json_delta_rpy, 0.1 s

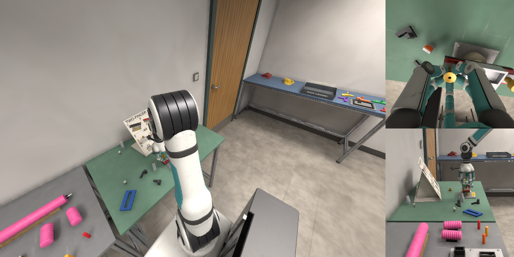R 467 -199 109, 0 0 -100, -76 -65 0, 23, tips 0 -19 146, 18 -6 145, 12 15 146, -12 16 146, -18 -5 146. Base. Camera -6 117 771, 47 -63 -63, -80 -60 0

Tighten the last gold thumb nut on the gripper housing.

{"arm": {"rotation": {"roll": 0.2, "pitch": 0.2, "yaw": -11.4}, "grip": 0.05}}
